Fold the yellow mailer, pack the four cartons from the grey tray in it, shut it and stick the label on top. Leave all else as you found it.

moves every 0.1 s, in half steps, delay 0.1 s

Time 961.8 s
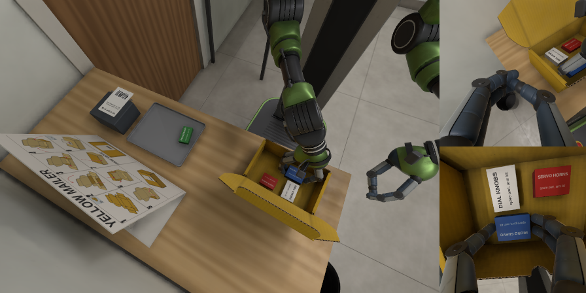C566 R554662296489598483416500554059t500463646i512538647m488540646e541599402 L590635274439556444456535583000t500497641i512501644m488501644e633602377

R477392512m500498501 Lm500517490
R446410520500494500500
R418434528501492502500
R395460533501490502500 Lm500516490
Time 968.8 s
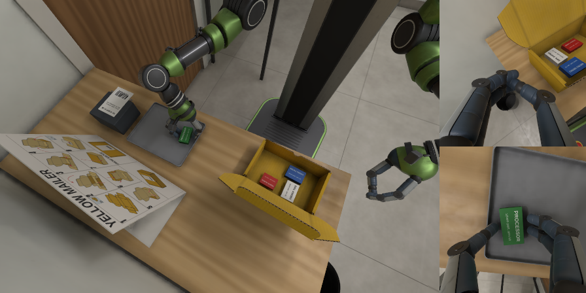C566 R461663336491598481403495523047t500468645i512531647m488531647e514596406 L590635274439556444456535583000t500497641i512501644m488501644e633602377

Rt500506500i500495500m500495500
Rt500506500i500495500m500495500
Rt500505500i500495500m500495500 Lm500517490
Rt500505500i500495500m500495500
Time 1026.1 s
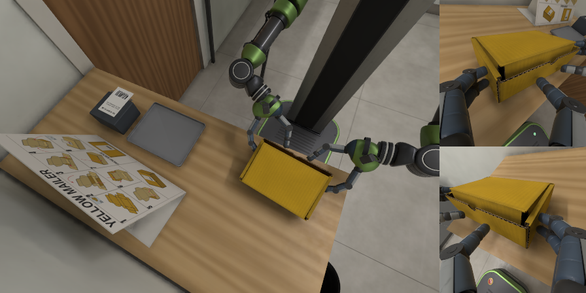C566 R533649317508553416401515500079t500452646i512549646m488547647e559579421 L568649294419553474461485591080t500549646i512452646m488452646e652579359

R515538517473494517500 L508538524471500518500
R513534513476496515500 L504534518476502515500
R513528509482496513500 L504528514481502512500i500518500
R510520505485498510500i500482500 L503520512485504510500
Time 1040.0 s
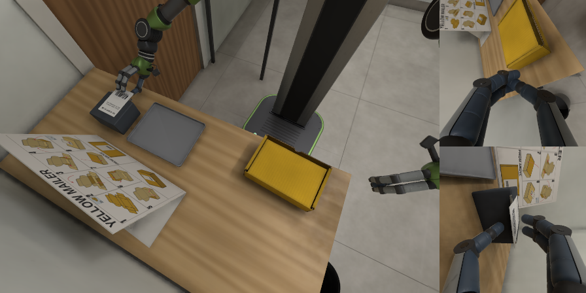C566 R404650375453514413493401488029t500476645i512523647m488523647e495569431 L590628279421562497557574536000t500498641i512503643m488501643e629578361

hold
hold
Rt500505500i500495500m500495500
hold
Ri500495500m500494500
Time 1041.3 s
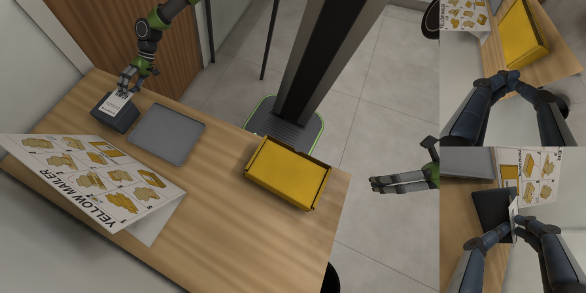C566 R404649375453514413493401488002t500490645i512510647m488508647e496569431 L590628279421562497557574536000t500498641i512503643m488501643e629578361

Rt500501500i500499500m500498499
Rt500503498i500498498m500496497
hold
Rt500505498i500496498m500494498
Rm500495499
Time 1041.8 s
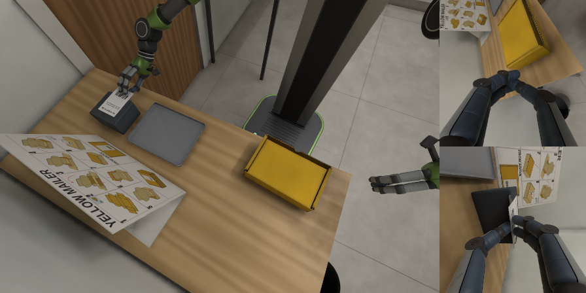C566 R404649375453514413493401488000t500492645i512507646m488506646e496569431 L590628279421562497557574536000t500498641i512503643m488501643e629578361

hold
hold
Ri500497499
hold
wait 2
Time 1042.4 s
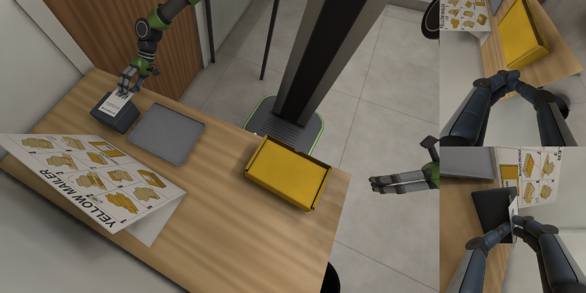C566 R404649375453514413493401488000t500492645i512507646m488506647e496569431 L590628279421562497557574536000t500498641i512503643m488501643e629578361

R502484499505500497500
R501470497512500492500
R498460494511500495500
R495456489
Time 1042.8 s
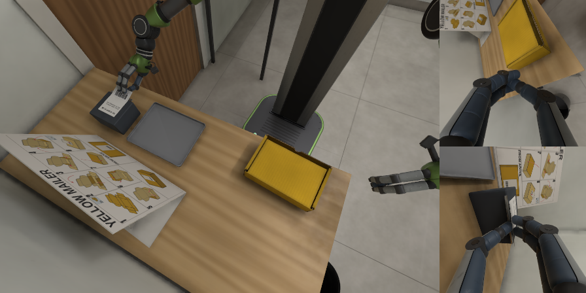C566 R404647375454519413491402483000t500492645i512506646m488506647e499571431 L590628279421562497557574536000t500498641i512503643m488501643e629578361

R491452482502500499500
R488448477
R485442474
R487436473
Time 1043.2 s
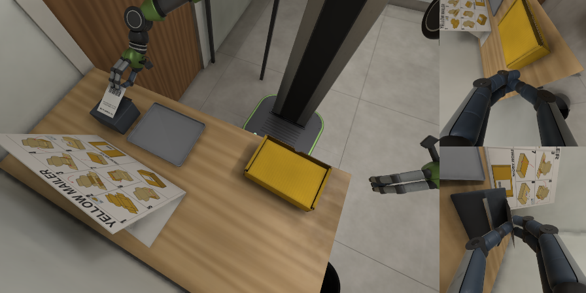C566 R402638372454521414490402481000t500492645i512506646m488506647e503573430 L590628279421562497557574536000t500498641i512503643m488501643e629578361

R492426484
R501420497
R505440504
R503468505
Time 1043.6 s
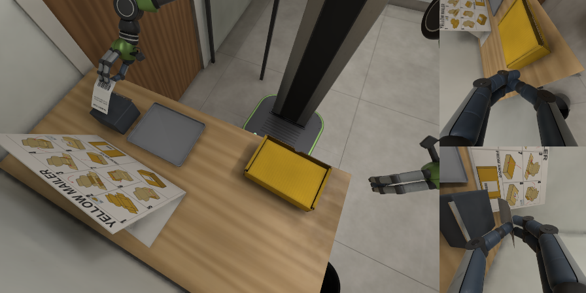C566 R401625369454521414489402481000t500492645i512506646m488506647e506574430 L590628279421562497557574536000t500498641i512503643m488501643e629578361

hold
hold
hold
hold
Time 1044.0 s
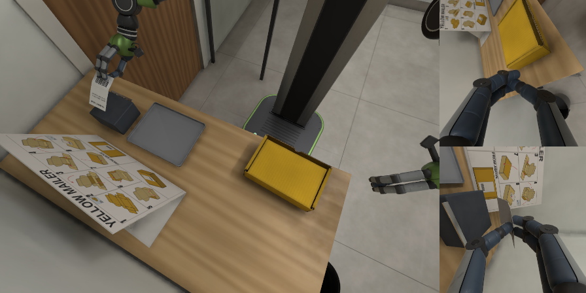C566 R401623369454521414490402482000t500492645i512506646m488506647e508574430 L590628279421562497557574536000t500498641i512503643m488501643e629578361

hold
R546494482
R586490464
R618490450500502500500
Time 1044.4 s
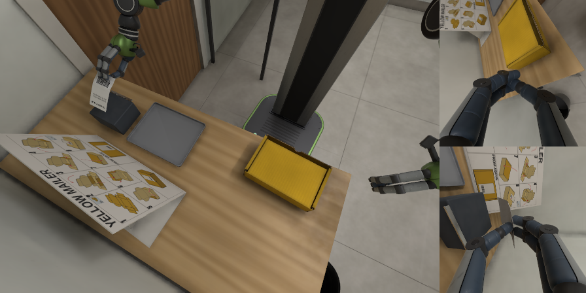C566 R405623368454521414490402482000t500492645i512506646m488506647e509575430 L590628279421562497557574536000t500498641i512503643m488501643e629578361

R621486448
R623488447
R621492448500502500500
R619494449
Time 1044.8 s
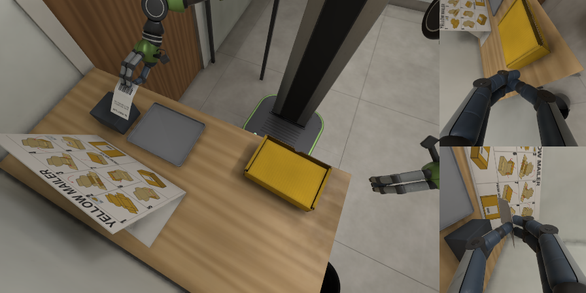C566 R426621358453522415489402481000t500492645i512506646m488505647e528578433 L590628279421562497557574536000t500498641i512503643m488501643e629578361

R619496449
R619498449 L498500501
R622498450500500500500 L494502502
R621498451 L488504503503500501500
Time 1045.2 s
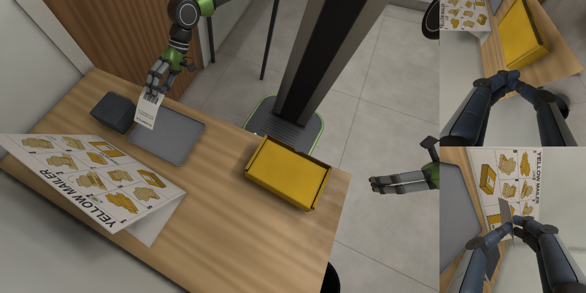C566 R448621348452522415489402481000t500492645i512506646m488505647e542579439 L590628279421562497557574536000t500498641i512503643m488501643e629578361

R621500451500500500500 L483506504504502500500
R619502449i500498500m500495498 L476508504506502501500
R619502449500500500500 L472510504504502500500
R619500449 L467512505504502500500
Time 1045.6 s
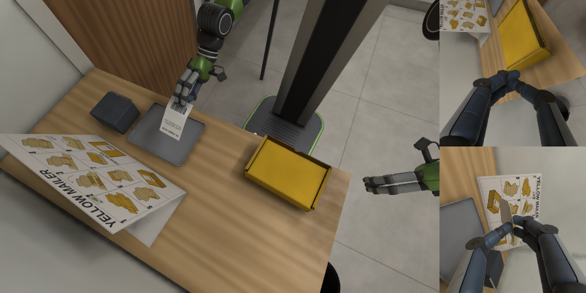C566 R470621339451523416489403480000t500492645i512507647m488505647e547578448 L586629280421561500557573538000t500498641i512503643m488501643e628577359

R619502449499502498500 L464510504504502500500
R619502449 L464512504506502501500
R619504449 L464512504504502500500
R613504451500500500500 L467510505502504499500
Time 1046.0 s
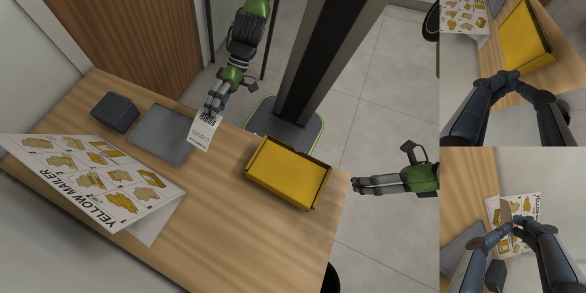C566 R491621329450523417488403481000t500492645i512507647m488505647e543577454 L580632280421562503557572539000t500498641i512503643m488501643e627577357

R608504454 L469508503496508498500
R602504455 L471506502491516497500
R599506458 L472504501485524495500
R597506459502500499500i500496498m500497499 L473504498480532491500
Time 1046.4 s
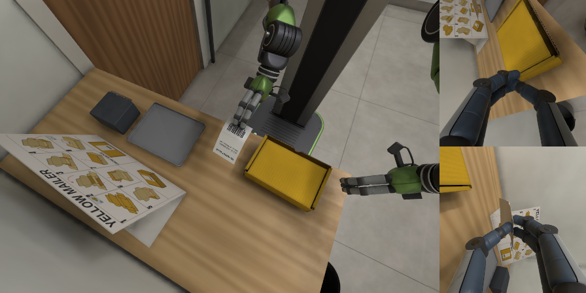C566 R511622320449523417488403481000t500492645i512507647m488505647e537578449 L574633280423563506561572534000t500498641i512503643m488501643e625577355

R598508460 L471504500477538491500
R597510459 L468504499475544487500
R597514459499500498500 L466504498472548487500
R595518460 L457506499471550488500
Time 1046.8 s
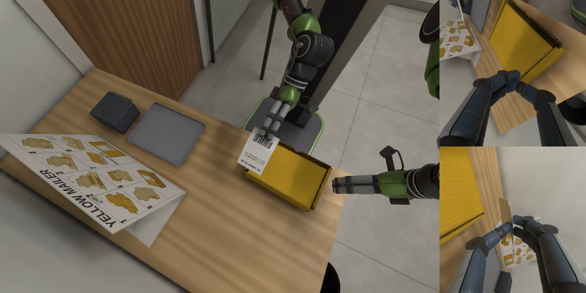C566 R528624312449523417488403480000t500492645i512507647m488505647e536579439 L569635280429569515571570507000t500498641i512503643m488501643e623576353

R592524462502502499500 L447508503471548488500
R568530473 L435510506477538491500
R541536483503500498500 L427512512486524493500
R517540494505500497500 L428514513
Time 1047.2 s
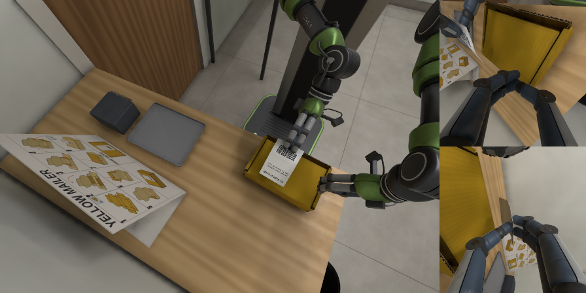C566 R543629306448524418488403480000t500492645i512507647m488505647e540578427 L559637280440577522573564476000t500498641i512503643m488501643e618575351

R507538500507500496500 L436512515
R502526503 L460508512
L481502507
hold
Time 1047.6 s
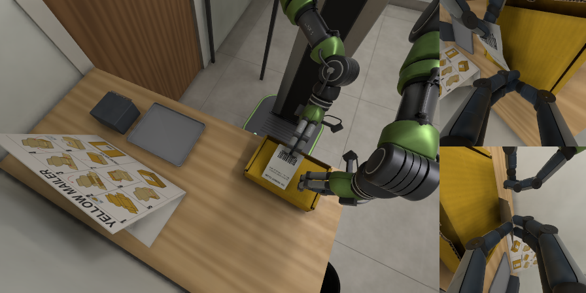C566 R544635305448527419486404477000t500492645i512507647m488505647e542578424 L549639282441578522573563473000t500498641i512503643m488501643e613573349

hold
hold
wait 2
R497498502
hold
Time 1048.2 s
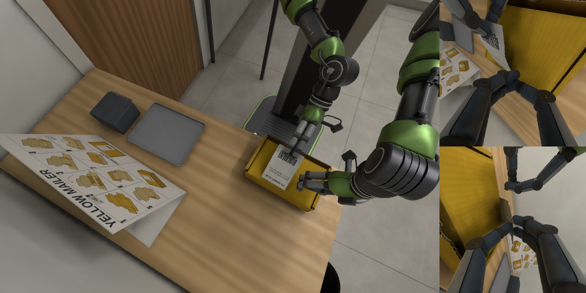C566 R545636305448527419486404477000t500492645i512507647m488505647e542578424 L549639282441578522573563473000t500498641i512503643m488501643e613573349

R498500504
hold
hold
hold
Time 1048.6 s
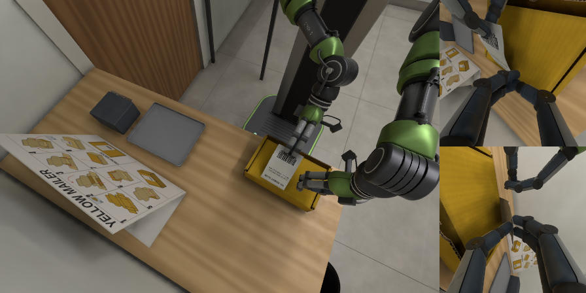C566 R544636305448527419486404477000t500492645i512507647m488505647e542578424 L549639282441578522573563473000t500498641i512503643m488501643e613573349

R502508506507498493500 L484502508
R504520509518498488500 L468508513
R504526509527498483500 L460510519
R503528508534498478500 L463512519
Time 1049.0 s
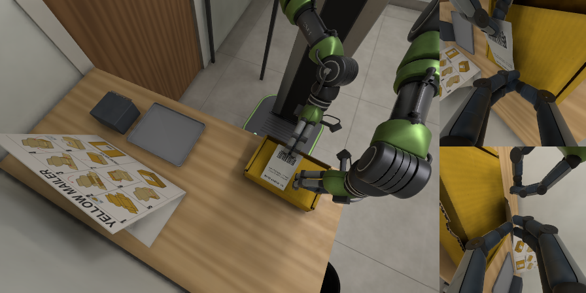C566 R545638306450535421481406470000t500492645i512507647m488505647e541578424 L546640283441578522573563473000t500498641i512503643m488501643e612573348

R502524506540498474500 L465512520
R500522504546498472500 L470512520
R500518504548498471500 L474510519
R501516502548498471500 L479510516
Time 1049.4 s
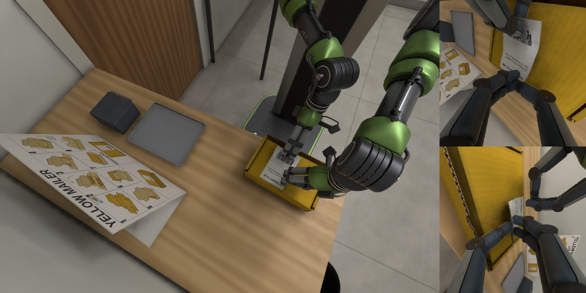C566 R545643307459561432468421448000t500492645i512507647m488505647e542577419 L540643287441578522573563473000t500498641i512503643m488501643e610573348

R501512502546498472500 L480514513
R500508500540500474500 L483520514
R498504501527500483500 L485526514
L490530511
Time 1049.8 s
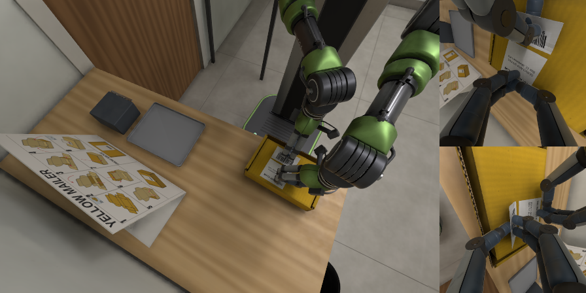C566 R545646307471583452457444429000t500492645i512507647m488506647e542574408 L536646289441578522573563473000t500498641i512503643m488501643e608572348

R499502503 L497532509
Ri500498499 L500530507
L502528506t500481487i500518491m500516491
L502528506t500485490i500516493m500513493
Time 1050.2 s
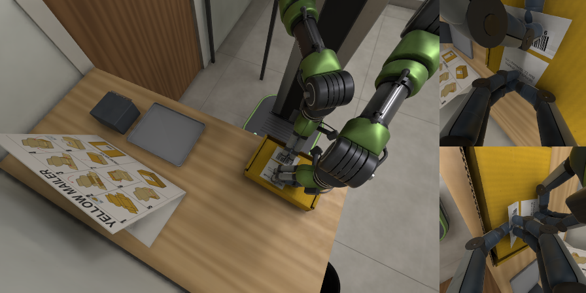C566 R546646308473585454456447428000t500491646i512507647m488506647e541573404 L535649290440577522572564473000t500497640i512502642m488500643e607572348

Lt500489493i500513495m500510495
Lt500492496i500511497m500508497
Lt500496498i500508498m500505498
Rt500504498m500496498 Lt500499500i500506500m500503499
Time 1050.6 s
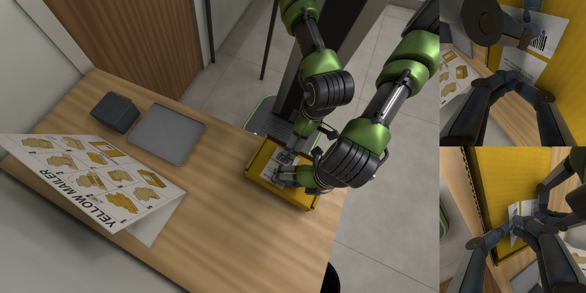C566 R546646308473585454456447427000t500491646i512507647m488506647e541573404 L535649289440577522572564473000t500498641i512501643m488499644e607571347

R500496500500502500500t500501500i500499500m500499500 Lt500503502i500503502m500500501
R501494502500506500500t500499500i500501500m500501500 Lt500503502i500503502m500499501
R502492503502506499500t500498500i500502500m500502500 Li500503501
R504492507503502498500t500496500i500504500m500504500
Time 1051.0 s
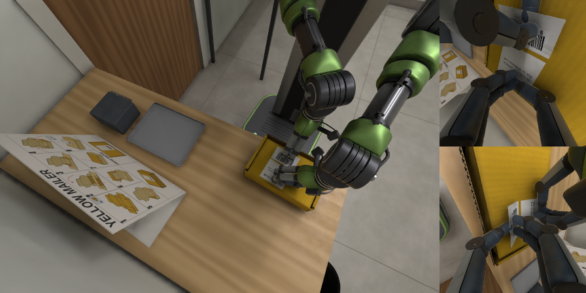C566 R546646308472585455455447428000t500490646i512508647m488507648e541573404 L536649289440577522572564473000t500499642i512500644m488497645e607572347

R507492510507500496500t500495499i500505500m500505500
R511492517507500496500t500491499i500508500m500510500
R515492524t500491498i500506500m500507499
R518492531t500491498
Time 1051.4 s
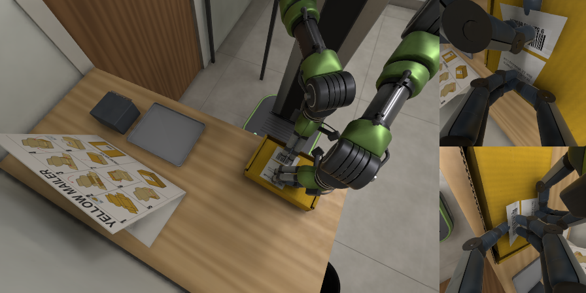C566 R546646308473586457453450427011t500486646i512514647m488514647e541573403 L536649289440577522572564473000t500499642i512499644m488497645e607572347

R525488543498500501500t500492499 Lm500501500
R528486551492500505500t500492499
R525482550482500512500
R513480539473500517500t500501501
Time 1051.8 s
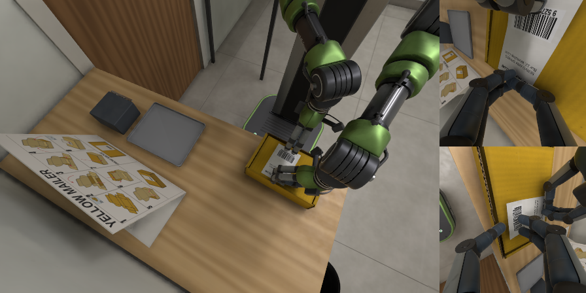C566 R550644315471585455454447429021t500478645i512516647m488516647e542575409 L535649289440577522572564473000t500498642i512497645m488496645e607572347

R504488521478500514500t500505501
R500494507
hold
hold
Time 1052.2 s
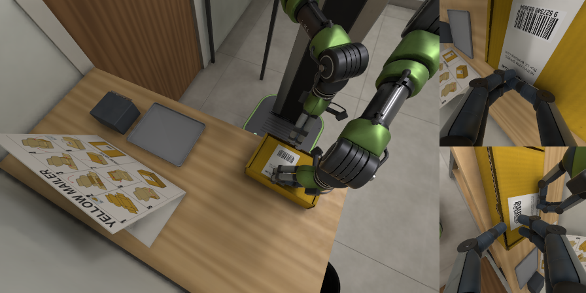C566 R551642319465577446459436435018t500482645i512516647m488517647e541577420 L535649289440577522572564473000t500498642i512497645m488496645e607571347

hold
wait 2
R498500497
R497502495
hold
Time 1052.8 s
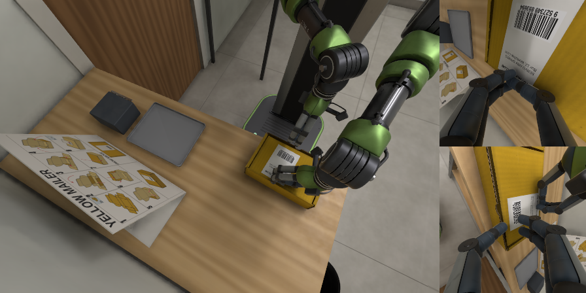C566 R551642318465577446459436435017t500482645i512516647m488517647e541577420 L535649289440577522572564473000t500498642i512497645m488496645e607571347

hold
hold
R495498508498498501500 L500508507499500498500
R491494520494496502500 L499492506
R482484550485490507500 L498484508
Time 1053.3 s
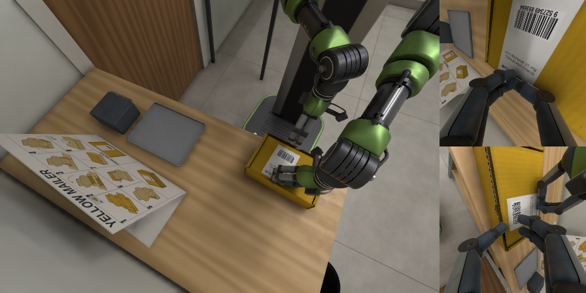C566 R551642318465576446459435435017t500482645i512516647m488517647e541577420 L535649289440577522572564473000t500498642i512497645m488497645e607572347

R476474580477484512500 L498482511499502498500
R471466602472482516500 L499484517t500503502i500499500m500499501
R470464605471480514500 L504488524499502498500m500499500
R475472583477484512500 L521494544t500502501
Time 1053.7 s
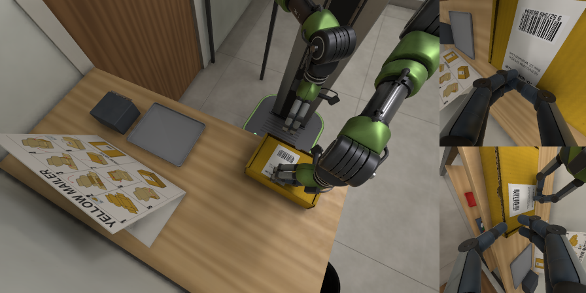C566 R547638329466568435468426440017t500482645i512517647m488517647e536579438 L535647290441577522572563473000t500500642i512500646m488498645e608573349

R484482556484490508500 L536502560
R493492526492494505500 L539520556t500502501i500500499m500501500
R498496511495498503500 L527530538t500500501i500502498m500502499
L515514526t500499500m500503499
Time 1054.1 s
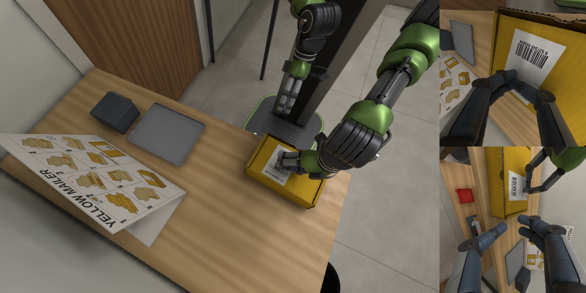C566 R543634341468558425477419447017t500482645i512517647m488517647e531577455 L540647299441578522573563472000t500499642i512499646m488497645e614576357

L507492529i500503499
L504486550t500499499i500507498
L503492564t500502501i500501500m500501500
L503510553t500502501
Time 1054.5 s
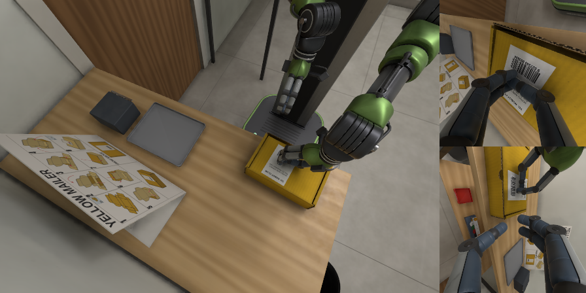C566 R543634341468557424478418447017t500482645i512517647m488517647e531577455 L541648305441578522573563472000t500499642i512500645m488497645e617577362

L503520527t500502501
L509508503
L520488490t500496498i500509497m500505497
L539484475t500499500i500506499m500502499
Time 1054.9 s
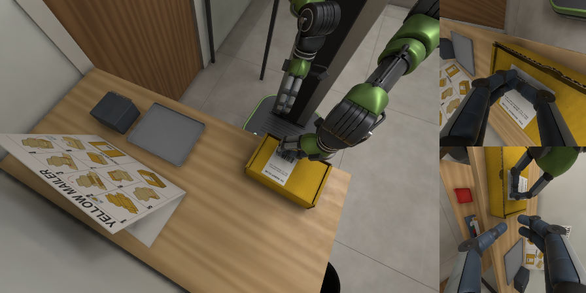C566 R543633341468557424478418448017t500482645i512517647m488517647e531577455 L542649311441578522573563472000t500499642i512499646m488497646e620578366

L554490465t500504502i500498500m500499500
L545508473i500497500m500498501
L524520485t500504502i500497500
R501500502 L498506482t500502501i500499500m500501500
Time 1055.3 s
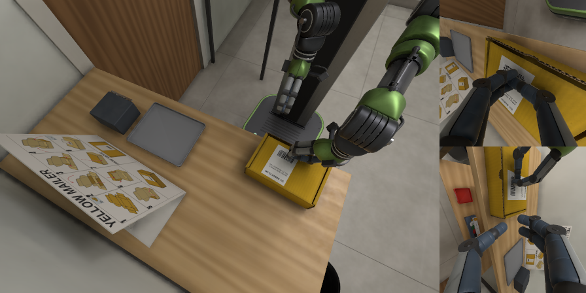C566 R543634341468557424478418447017t500482645i512517647m488517647e531577455 L550648306441578522573563472000t500500643i512500646m488497646e622578366

L479484468t500501500i500501499
L459480441t500503502i500501500m500501500
L447488422i500499500
L457506433t500502501i500499500m500501499
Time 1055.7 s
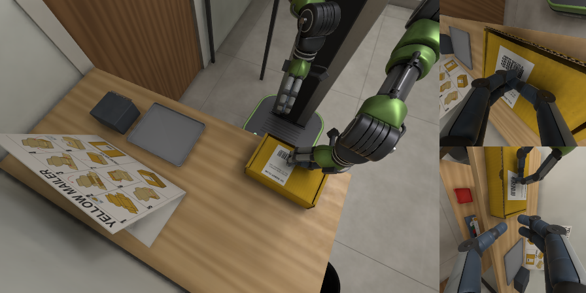C566 R543634341468557424478418448017t500482645i512517647m488517647e531577455 L547647301441578523573563472000t500499642i512499645m488497646e618577361

L475518461t500503502m500499500
L486506493t500503501
L482486512t500497498i500509497m500505497
L461484528t500501501i500506500m500502499
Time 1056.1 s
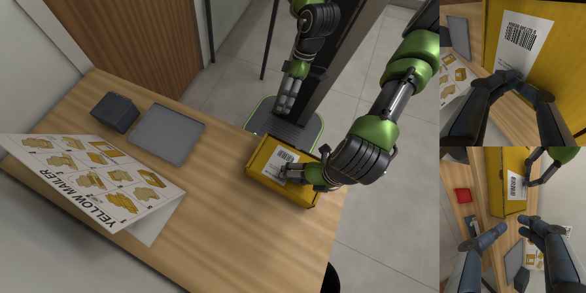C566 R543634341468557424478418447017t500482645i512517647m488517647e531577455 L541649291441578523573563472000t500499643i512499645m488497646e611574351

L446492537t500503502i500499500m500501500
L455510529t500503502m500499500
L478520517t500505502i500496500m500498501
L494506506t500504502i500498500m500499500
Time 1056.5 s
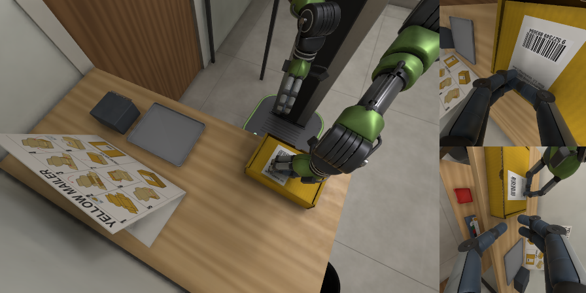C566 R543634341468557424478418448017t500482645i512517647m488517647e531577455 L533648297441578522573563472000t500499643i512499646m488497646e609573352

L502488503t500498499i500507498m500505498
L502486503t500500501i500506499m500503499
Lt500503502i500499501m500501500
Lt500505502i500497500m500498500
